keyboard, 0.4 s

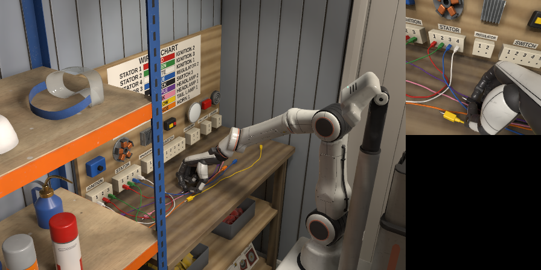R -50 1010 1533, -29 91 -31, -74 0 67, 0, tips 24 51 155, 26 82 157, 9 62 105, -14 57 94, -30 56 84. Base. Camera 1011, 0 45 89, 100 -1 0

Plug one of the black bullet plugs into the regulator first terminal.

> thumb 1 7 -4 index 2 -8 -4 middle 0 0 -7 ring 0 0 -6 little 1 1 -5
